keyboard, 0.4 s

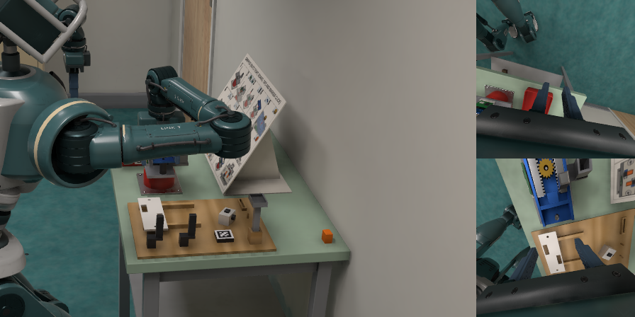R -139 804 1737, 0 100 1, 98 -1 21, 72. L -407 744 2018, -1 100 0, -27 0 96, 26. Base. Camera 930, 3 41 91, 100 -7 0

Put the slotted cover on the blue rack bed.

R> a8 f49 s70 e1
